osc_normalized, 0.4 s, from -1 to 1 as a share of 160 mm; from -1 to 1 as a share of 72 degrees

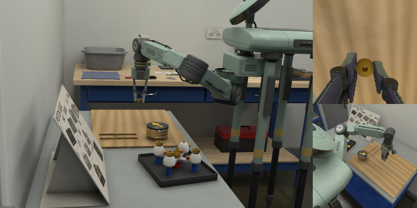R 623 -94 986, 1 0 -100, 98 -18 1, 23. Base. Camera 874 1636 1415, -18 -95 -25, -98 18 5

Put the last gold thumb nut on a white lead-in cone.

[-0.127, 0.578, 0.029, -0.002, 0.004, 0.217, 0.76, 0.000, 0.000, 0.000]
